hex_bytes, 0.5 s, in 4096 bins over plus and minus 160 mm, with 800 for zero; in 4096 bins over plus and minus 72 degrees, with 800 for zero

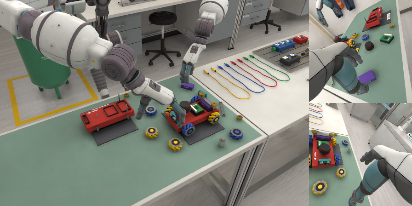R 10 579 611, -1 100 0, 99 1 -17, 119, tips 21 -14 152, 33 129 154, 9 130 155. L 169 706 1063, -2 100 -3, 43 4 90, 72, tips 21 -12 153, 34 -104 154, 9 -104 154. Base. Camera 780, -1 64 77, 100 1 0

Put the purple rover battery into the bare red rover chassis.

8008008008008008000008008008008008008008008008007E07F69308008008077B77FF7B78007FF84A8007FB837804800800800
